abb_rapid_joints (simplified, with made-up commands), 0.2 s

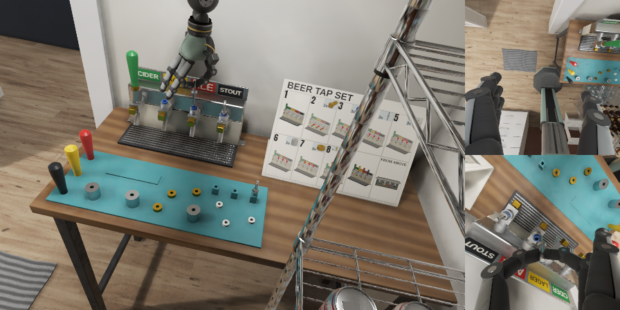R joints 96 36 -118 61 -72 19 -19, 631 -366 236, -5 3 -100, -70 71 6, 2, tips 0 -11 128, 23 88 140, 0 9 130, -23 82 144. L joints 143 19 -128 94 -71 48 -115, 537 145 543, 0 0 -100, 0 -100 0, 126, tips 0 76 145, 23 -74 147, 0 -74 147, -23 -74 147. Torso joints 899. Base. Camera -111 -552 671, 75 5 -66, 17 -98 12
T_ROB_R: MoveAbsJ [96.3,36.4,-118.1,60.8,-72.3,18.9,-19.4], v10, fine, tool0;
T_ROB_R: g_MoveTo 2.2;
T_ROB_R: Set_thumb [0.0,-11.2,128.4];
T_ROB_R: Set_index [23.0,88.5,140.4];
T_ROB_R: Set_middle [0.0,8.6,129.9];
T_ROB_R: Set_ring [-23.0,81.8,143.7];
T_ROB_L: MoveAbsJ [143.3,18.9,-128.4,93.5,-71.3,48.2,-114.7], v10, fine, tool0;
T_ROB_L: g_MoveTo 126.1;
T_ROB_L: Set_thumb [0.0,75.7,144.9];
T_ROB_L: Set_index [23.0,-74.0,146.6];
T_ROB_L: Set_middle [0.0,-74.0,146.6];
T_ROB_L: Set_ring [-23.0,-74.0,146.6];
Set_torso [899.4];
Set_base [0.0,0.0,0.0];

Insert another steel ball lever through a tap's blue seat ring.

T_ROB_R: MoveAbsJ [95.1,32.8,-119.2,54.5,-71.8,21.2,-21.6], v150, fine, tool0;
T_ROB_R: g_MoveTo 0.0;
T_ROB_R: Set_thumb [0.0,-4.8,125.0];
T_ROB_R: Set_index [23.0,88.6,140.1];
T_ROB_R: Set_middle [0.0,-2.3,123.8];
T_ROB_R: Set_ring [-23.0,81.4,143.9];
T_ROB_L: MoveAbsJ [143.3,19.0,-128.3,93.8,-71.2,48.1,-114.5], v10, fine, tool0;
Set_base [0.1,0.0,0.0];
